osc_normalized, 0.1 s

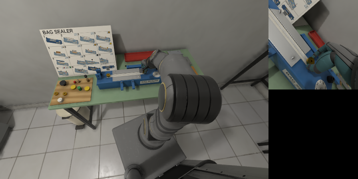R 401 -125 868, 1 1 -100, 99 -13 1, 9, tips 12 25 104, 12 56 105, 6 37 53. Base. Head -25 57. Camera 3 129 1374, 49 -23 -84, -42 -91 0

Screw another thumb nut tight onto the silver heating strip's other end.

[0.000, 0.000, 0.000, 0.000, 0.000, 0.000, 1.00, 0.000, 0.000, 0.000, 0.000, 0.000, 0.000, 0.000, 0.000, 0.000, 0.000, 0.000, 0.000, 0.000, 0.000]
